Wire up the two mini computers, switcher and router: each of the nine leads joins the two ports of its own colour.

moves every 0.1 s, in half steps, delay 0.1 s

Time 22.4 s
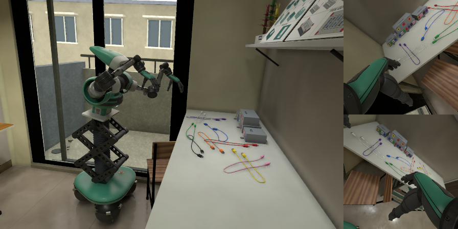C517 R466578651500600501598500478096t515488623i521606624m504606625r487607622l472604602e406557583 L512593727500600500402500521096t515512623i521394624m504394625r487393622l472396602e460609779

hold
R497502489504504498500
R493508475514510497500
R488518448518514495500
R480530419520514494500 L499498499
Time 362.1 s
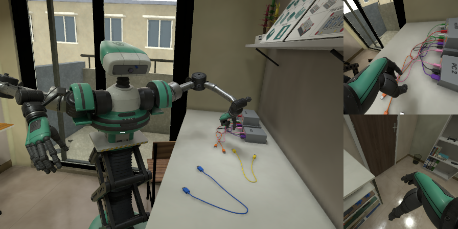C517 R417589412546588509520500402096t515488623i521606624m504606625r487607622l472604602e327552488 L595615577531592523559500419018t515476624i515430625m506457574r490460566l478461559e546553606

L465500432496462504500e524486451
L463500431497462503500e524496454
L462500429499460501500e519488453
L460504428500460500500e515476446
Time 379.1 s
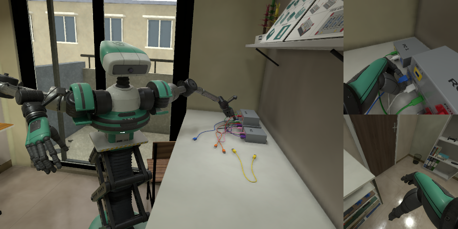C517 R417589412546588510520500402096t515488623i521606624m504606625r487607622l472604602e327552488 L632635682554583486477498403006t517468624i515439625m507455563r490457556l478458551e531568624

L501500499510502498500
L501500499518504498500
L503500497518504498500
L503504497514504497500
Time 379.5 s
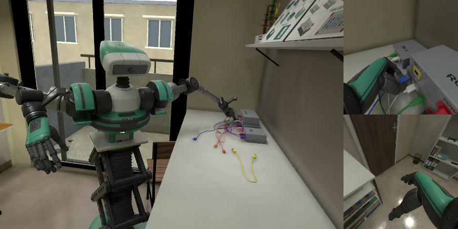C517 R417589412546588509520500402096t515488623i521606624m504606625r487607622l472604602e327552488 L632635683555583492476507403006t517468624i516439625m507455563r490457556l478458551e533564622

L501506499510504498500
L501506499506504500500e508502494
L501500499t499493499e500502503
L501496499t499492498i501511497e501496499
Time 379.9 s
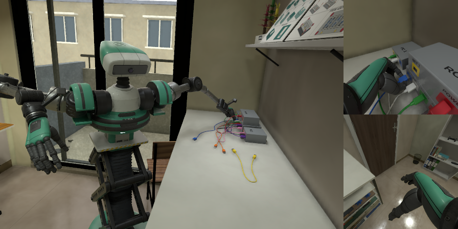C517 R417589412546588510520500402096t515488623i521606624m504606625r487607622l472604602e327552488 L632635683556583496473514405005t517467624i515438625m507455563r490457556l478458551e538561617

L503496500497500500500t499494499i501509498e503500497
L503500500e503506500
Lt501493498e499504501
Lt502491497i502510496e501502501
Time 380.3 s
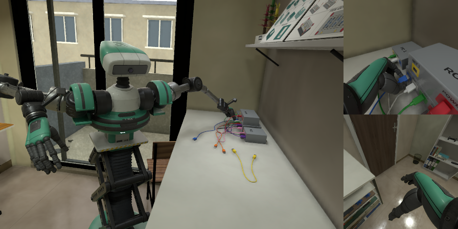C517 R417589412546588510520500402096t515488623i521606624m504606625r487607622l472604602e327552488 L632635683556583495473512405006t516468625i515439626m507455563r490457556l478458551e538561617

L503500500t502489497i502512496e501502499
Lt502488496i502514495e501502499
Lt502486495i503515495m500500499e501502501
Lt502484495i503516495e500500500
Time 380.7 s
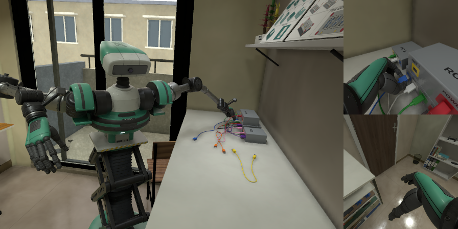C517 R417589412546588510520500402096t515488623i521606624m504606625r487607622l472604602e327553488 L632635683556583495473512405005t516467624i515439625m507455563r490457556l478458551e538561617

Lt502484495i503517494e501500499
Le503502500
hold
L501498499497500500500
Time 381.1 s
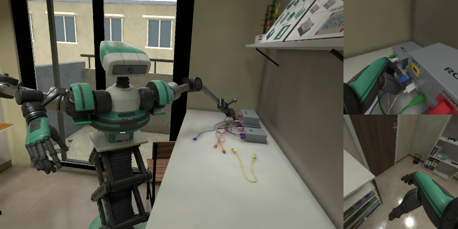C517 R417589412546588510520500402096t515488623i521606624m504606625r487607622l472604602e327552488 L632635683556583495473512405005t516467624i516439625m507455562r490457556l478458551e538561617

L499492501494500500500
L493492505490500502500
L490494507486500506500
L488496508483500509500t501489497i501512496
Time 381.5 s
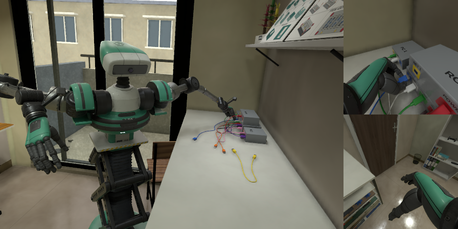C517 R417589412546588510520500402096t515488623i521606624m504606625r487607622l472604602e327552488 L631635683554583490473507404005t516467624i516439625m507455562r490457556l478458551e534563621

Lt501493499i501508498
Lt501493498
L500500500m500500501
hold
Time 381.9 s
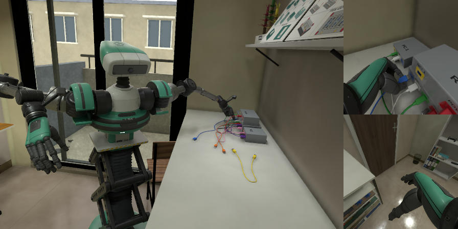C517 R417589412546588510520500402096t515488623i521606624m504606625r487607622l472604602e327552488 L630634683552584485472500404006t516468624i516439626m507455562r490457556l478458551e530567625

L500500500
L504500496499502501500 B500500502
L509500487 B500500504
L515498478500502500500 B500500507
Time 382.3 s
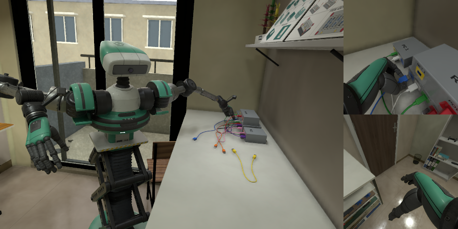C517 R418589412546588510520500402096t515488623i521606624m504606625r487607622l472604602e327552488 L630635683551585484472499404006t516468624i516439626m507455563r490457556l478458551e530568625

L520498470500504500500 B500500510
L525500464500506500500 B500500513
L529500456500506500500 B500500516
L532500453500508500500 B500500518
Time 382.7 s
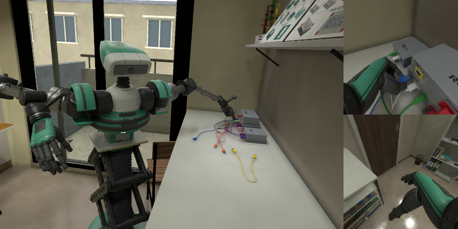C517 R422589411546588511523500403096t515488623i521606624m504606625r487607622l472604602e329552485 L630635683551585485472499404006t516468624i516439626m507455563r490457556l478458551e530567626

L536500446500508500500 B500500520
L539500443500508500500 B500500521
L540500439500510500500 B500500522
L540500439499510499500 B500500522
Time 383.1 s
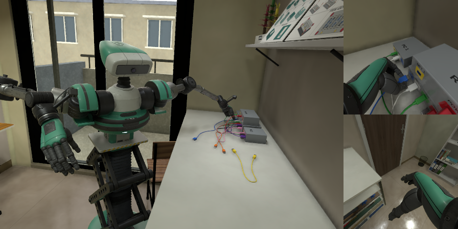C517 R430589411545588514529500404096t515488623i521606624m504606625r487607622l472604602e332552478 L630634683551585485472500404006t516468624i516439626m507455563r490457556l478458551e529565628

L541500438499508499500 B500500523
L542500440500508500500 B500500522
L539500443500510500500 B500500522
L538500445500508500500 B500500520
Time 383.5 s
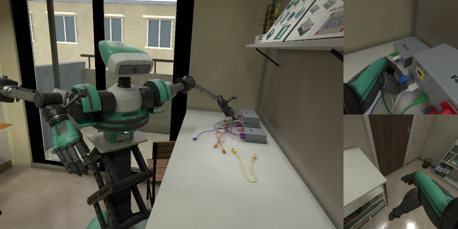C517 R439589411544588517535500407096t515488623i521606624m504606625r487607622l472604602e337552471 L630635683551585485472499404006t516468624i516439626m507455563r490457556l478458551e528563631

L535500451500508500500 B500500519
L531500455499508499500 B500500517
L525498464 B500500515
L521500468500504500500 B500500512
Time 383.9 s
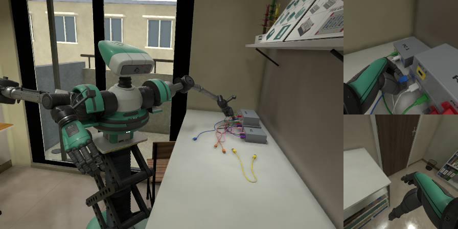C517 R447589411543588519541500409096t515488623i521606624m504606625r487607622l472604602e342552466 L630635684551584485472499404006t516468624i516439626m507455563r490457556l478458551e527564634

L517500475500504500500 B500500509
L512498484 B500500506
L505498491500502500500 B500500503
hold
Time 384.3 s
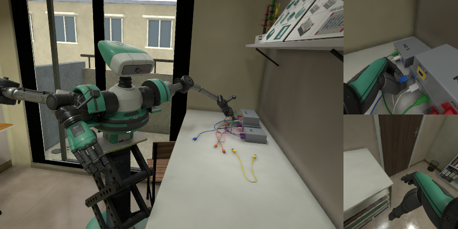C517 R450589411542588520543500410096t515488623i521606624m504606625r487607622l472604602e344552463 L630634684551584485473499404006t516468624i516439626m507455563r490457556l478458551e526564635

hold
hold
L507498498500500506500
L513498498502500510500
L514500497502500513500
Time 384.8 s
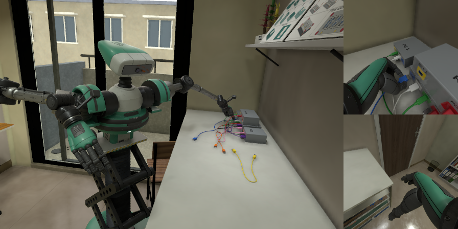C517 R450589411542588520543500410096t515488623i521606624m504606625r487607622l472604602e344552463 L630634684550585485472499404006t516468624i516439626m507455563r490457556l478458551e526565635

L511498497502500510500
L507498498
L506498500501500501500
L504500501
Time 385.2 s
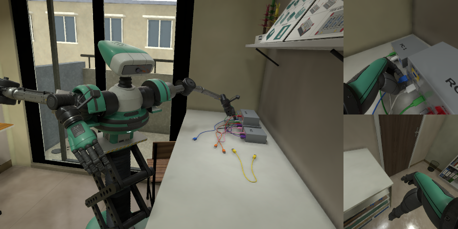C517 R450589411542588520543500410096t515488623i521606624m504606625r487607622l472604602e344552463 L632634683544589486472498404006t516468624i516439626m507455563r490457556l478458551e529568633

L506500500t501491498i501509497
L504502498503500500500t501489497i501510496
L504504498504500498500t502487497i502512496
L503500500499500499500t503485496i502513496
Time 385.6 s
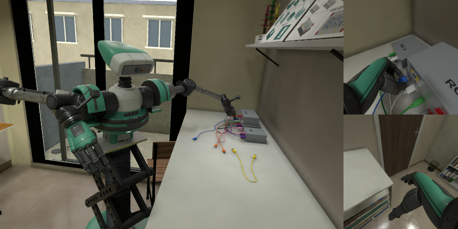C517 R450589411542588520543500410096t515488623i521606624m504606625r487607622l472604602e344552463 L633634683543589487472499404006t515469624i516440625m507455563r490457556l478458551e530569632

L504494498490500502500t504483495i503514495
L506496497494500500500t504482494i503516494m499500499
L506502497501500499500
L506502497
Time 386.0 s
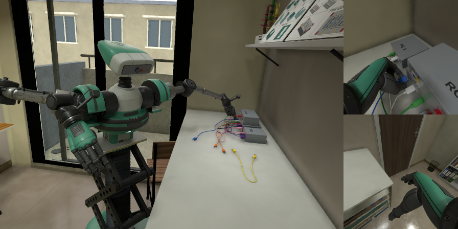C517 R450589412542588520543500410096t515488623i521606624m504606625r487607622l472604602e344552463 L633634683543589484473496404005t514468624i516440625m507455563r490457556l478458551e531569632

L506502497501500499500
hold
L506500497
hold
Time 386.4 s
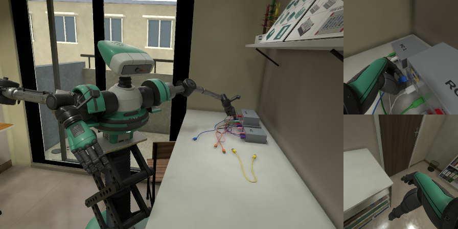C517 R450589411542588520543500410096t515488623i521606624m504606625r487607622l472604602e344552463 L633634683543589486473498404005t514468624i516440625m506455562r490457556l478458551e531569632

L504500493t506483494
L503498491498498496500
L501498496
L503498500500498494500
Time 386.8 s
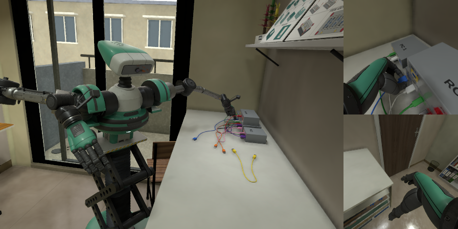C517 R450589412542588520543500410096t515488623i521606624m504606625r487607622l472604602e344552463 L633634683544589486473498404005t516468624i516440625m506455562r490457556l478458551e530568632

L503496497500496494500
L501496493
L503500497
L506502503500500497500
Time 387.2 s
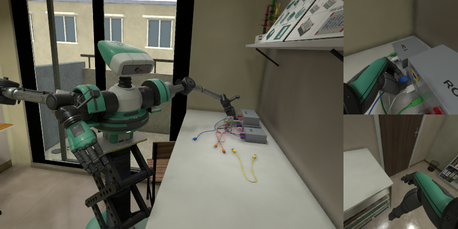C517 R450589411542588520543500410096t515488623i521606624m504606625r487607622l472604602e344552463 L633633682547587487476499403005t517468624i516440625m506455562r490457556l478458551e529566633

L506504500506498497500
L505506494507500498500
L506508500494500500500
L506506505483500501500
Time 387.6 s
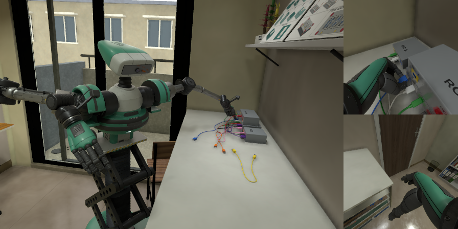C517 R450589412542588520543500410096t515488623i521606624m504606625r487607622l472604602e344552463 L633634683548587490476502403005t517468624i516440625m506455562r490457556l478458551e529566633

L504502501492502500500
L504498493504502498500t502483495
L505498491507500498500
hold
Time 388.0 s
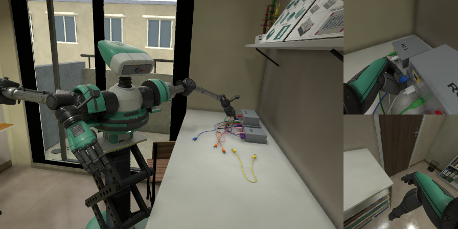C517 R450589412542588520543500410096t515488623i521606624m504606625r487607622l472604602e344552463 L633635683547587485476496403005t517468624i516440625m506455562r490457556l478458551e530568632

L506500497
hold
hold
L494498500i502515495
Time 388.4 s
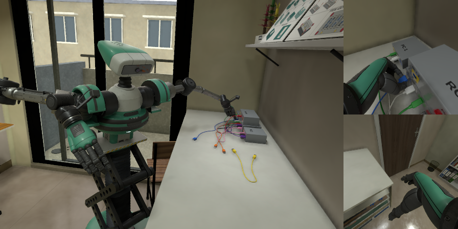C517 R450589412542588520543500410096t515488623i521606624m504606625r487607622l472604602e344552463 L633634683548587487476499403005t516468624i516440625m506455562r490457556l478458551e530568632

L482492502500498500500t503485495i502513495
L473472508501486499500t502486496i502513496
L469448515501472496500t500491497i501509497
L467446518500466497500t499495499i500505499m500500501
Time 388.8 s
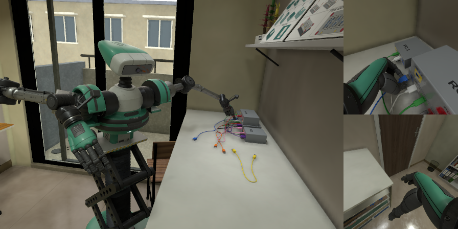C517 R450589411542588520543500410096t515488623i521606624m504606625r487607622l472604602e344552463 L630632684549587490480499402005t518468624i516440625m506455562r490457556l478458551e527563634

L467460518500464497500t500494498i501506498m500500502r500500501l501500501
L467482521501464499500t500492498i501507498
L466496525500464500500t500491498i501509498
L461504527499464499500t500493498i501508498
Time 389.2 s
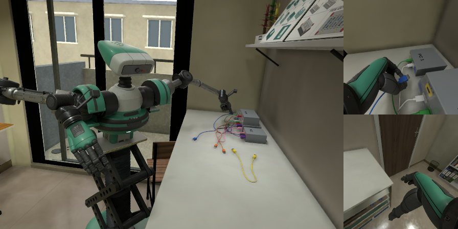C517 R450589411542588520543500410096t515488623i521606624m504606625r487607622l472604602e344552463 L623623689552585504507501400006t517468624i515439625m506455564r490457557l478458552e524556635

L457504529499464499500t500495499i501506498
L454506529500464500500m500500501r500501501l500501501
L451510526501464501500m500500502
L450516519500464500500r500501502
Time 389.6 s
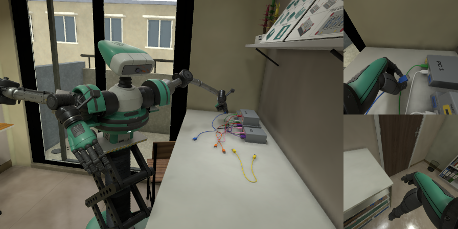C517 R450589411542588520543500410096t515488623i521606624m504606625r487607622l472604602e344552463 L614624695550585517533500406006t517469625i516439625m506455564r490457557l478459552e524554634

L450524513500464500500
L448542509500466500500
L451556506499470501500
L470538503499482501500e506520503
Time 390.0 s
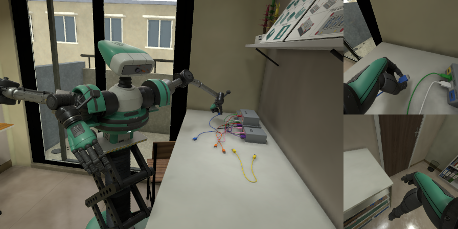C517 R450589411542588520543500410096t515488623i521606624m504606625r487607622l472604602e344552463 L602630699544584530557500418006t517469625i516439625m506456566r490458559l478459553e525555634

L490514502
hold
hold
L504506501
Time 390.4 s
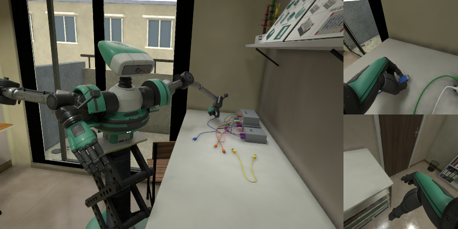C517 R450589412542588520543500410096t515488623i521606624m504606625r487607622l472604602e344552463 L598635700541585533563500423006t517469625i516439625m506456566r490458559l478459553e525557634

L509514503
L507518504
L507514504
L506510505
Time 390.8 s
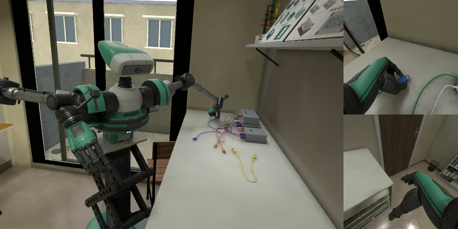C517 R450589411542588520543500410096t515488623i521606624m504606625r487607622l472604602e344552463 L600637700541585533563500423006t517469625i516439625m506456566r490458559l478459553e527560633

L504508504
L503504503
L501504501
L500502500
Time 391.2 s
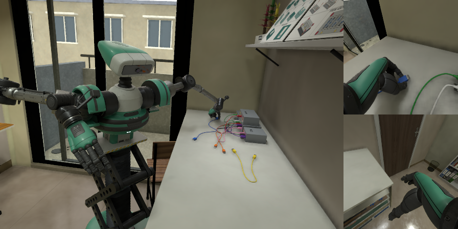C517 R450589411542588520543500410096t515488623i521606624m504606625r487607622l472604602e344552463 L601639701541585533563500422006t516469625i516439625m506456566r490458559l478459553e528562633

hold
hold
hold
hold
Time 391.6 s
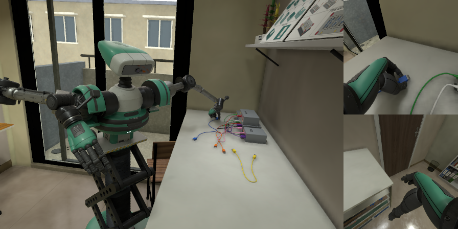C517 R450589411542588520543500410096t515488623i521606624m504606625r487607622l472604602e344552463 L601639701541585533563500422006t516469625i516439625m506456566r490458559l478459553e528562633

hold
L499500501
hold
hold
hold
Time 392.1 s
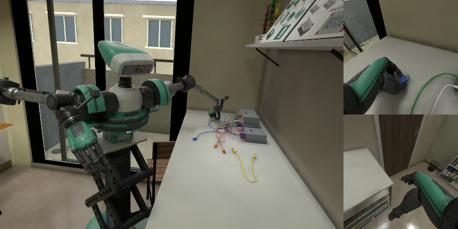C517 R450589411542588520543500410096t515488623i521606624m504606625r487607622l472604602e344552463 L601640701541585533563500422006t517469625i516439625m506456566r490458559l478459553e528562633

L500502500
L500504500
hold
Lt499492498l501500501
Lt499491497i501507498r500499499l501500500
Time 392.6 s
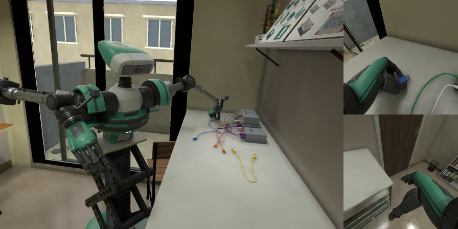C517 R450589411542588520543500410096t515488623i521606624m504606625r487607622l472604602e344552463 L601640701541585533563500423006t517469625i516439625m506456566r490458559l478459553e529563633

Lt499490497i501508498m500500499r500499498l500499499
Lt500492498i501507498
L500502500t500498500i500502500r500501500l500500501
L500500500t500501500i500499500m500500501r500501501l500501501
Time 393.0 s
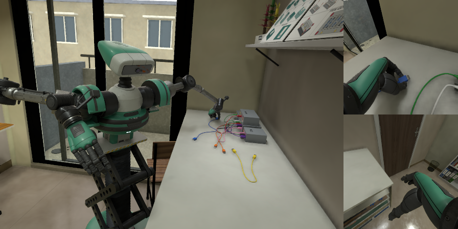C517 R450589411542588520543500410096t515488623i521606624m504606625r487607622l472604602e344552463 L601640701541585533563500423006t516468624i516439625m506456565r490458558l478459552e529563633

Lt500502500i500498500
Li500498500r500500501
Lt500502500i499497500
Lt500503500i499496500
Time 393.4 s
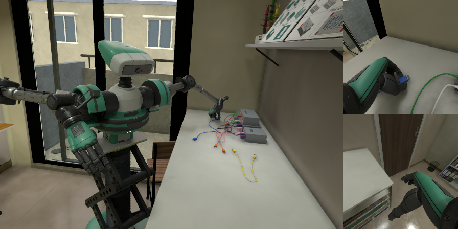C517 R450589411542588520543500410096t515488623i521606624m504606625r487607622l472604602e344552463 L601640701541585533563500423009t516471625i516438625m506456566r490459559l478460553e528562633

Lt500503500
Li500497500
Li500497500
hold
L500500500500498500500
L500500500500494500500
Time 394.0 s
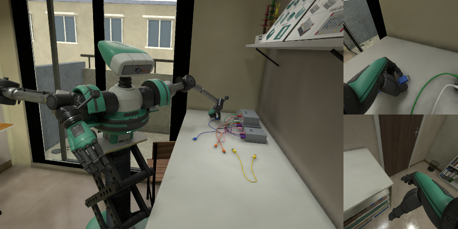C517 R450589411542588520543500410096t515488623i521606624m504606625r487607622l472604602e344552463 L601640701541585533563500423014t516474625i515433625m506455566r490459559l478460553e528562633

L499500499500492500500
L499502499500490500500t499496499i500501500m500501508r500501506l501501506
L499502499500490500500t499494499i500503500m500501506r500501504l501501504
L500502497500490500500t499495499m500500502r500500501l501500501
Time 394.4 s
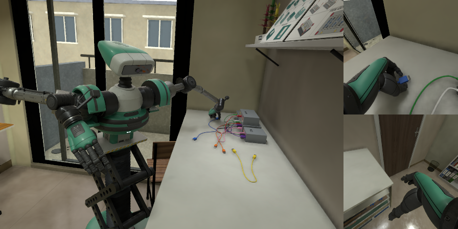C517 R450589411542588520543500410096t515488623i521606624m504606625r487607622l472604602e344552463 L600640701539585536568500427012t516472624i516433625m506457570r490459563l479461557e530564632

L500502497500490500500i500503499m500500498
Lm500500497r500499498l500499498
Li500502500
Lt499502501i499498501m500499500
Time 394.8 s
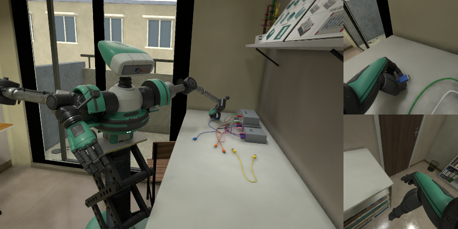C517 R450589411542588520543500410096t515488623i521606624m504606625r487607622l472604602e344552463 L600640701537585538572500431007t516468623i516436624m506457569r490459562l479460556e531566631

Lm500500502r500501501l500501501
Lt499501500m500500503r500501502l500501502
Lt500503500r500501502
Lt500499500i500501500m500500502r500500502l501500502
L501500501t500494499i501505499m499500500r500500501l501500500
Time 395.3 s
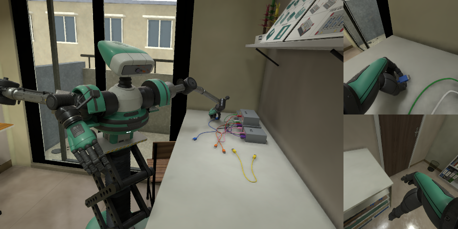C517 R450589411542588520543500410096t515488623i521606624m504606625r487607622l472604602e344552463 L600640701537585538572500431009t516470624i515436625m506457571r490460563l478461557e531566631

Lt500489497i501509497m500500497r500499498l500499498
Lt500492498i501508498r500500497l500500498
Lt500496499i500503499m500500497l500500498
Lt500498500i500502500m500500497r500500497l500499498
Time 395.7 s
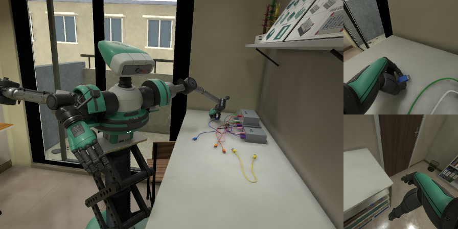C517 R450589411542588520543500410096t515488623i521606624m504606625r487607622l472604602e344552463 L600640701537585538572500430005t516467623i516438625m506456569r490459562l479460556e531566631

Ll500499498
Lt500497499r499499498
Lt500496499i500504499
hold
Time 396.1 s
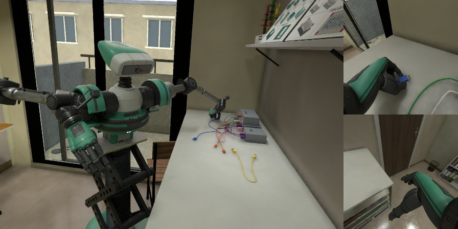C517 R450589411542588520543500410096t515488623i521606624m504606625r487607622l472604602e344552463 L600640701537585538572500430006t516467624i515437625m506456566r490459559l478459554e531566631

hold
hold
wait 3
L500494500
L503482500500502500500
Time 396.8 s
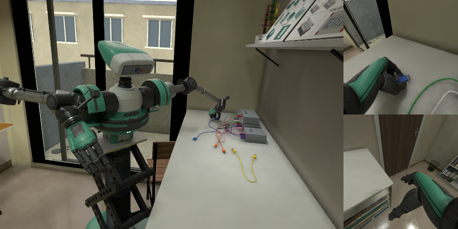C517 R450589411542588520543500410096t515488623i521606624m504606625r487607622l472604602e344552463 L600640701537585538572500430006t515467624i515437625m506456566r490459559l478459554e531566631

L513458495500514500500
L524442489500528500500
L529442486500536500500
L531456485500536500500
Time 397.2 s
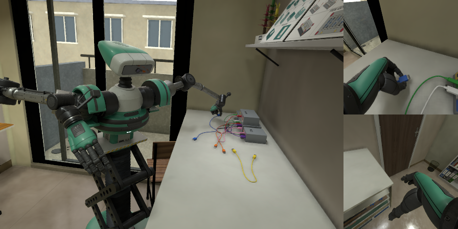C517 R450589411542588520543500410096t515488623i521606624m504606625r487607622l472604602e344552463 L604630699542585533562500421006t515467624i515437625m506456566r490459559l478459554e528560633

L533472485500536500500
L535484483500536500500
L536490482500536500500
L535490480500536500500e488496508
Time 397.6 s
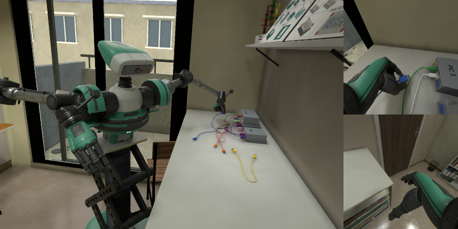C517 R450589411542588520543500410096t515488623i521606624m504606625r487607622l472604602e344552463 L612625695548585520538500408006t515467624i515437625m506456566r490459559l478459554e524555634

L535492477500536497500e485500510
L537492477500536497500e492502506
L540494474500536500500
L543502471500536500500
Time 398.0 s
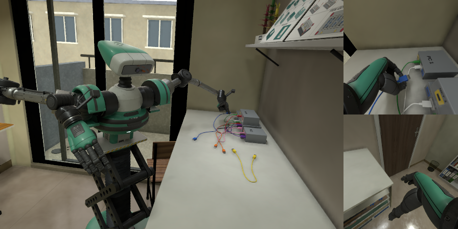C517 R450589412542588520543500410096t515488623i521606624m504606625r487607622l472604602e344552463 L620623690552585507512500401006t515467624i515437625m506456566r490459559l478459554e522554635

L543530471500532497500
L540556472500528494500t500495499
L528552482500516494500t500494499i501506499m500499500
L512534492t500493498i501507498m500499499r500499499l501500499
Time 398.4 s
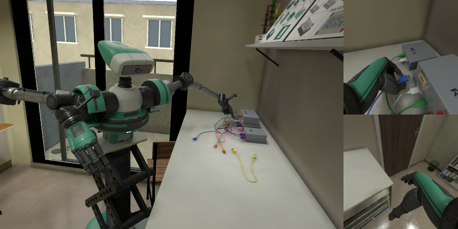C517 R450589411542588520543500410096t515488623i521606624m504606625r487607622l472604602e344552463 L629631683554584494489500401005t515467624i515437625m506456566r490459559l478459554e525559635

L504516498t501495498i501506498m500499498r500499498
Lt501497499i501504499m500500499r500499499
Lm500500501r500500501
Lt500496499i500503499l500500501
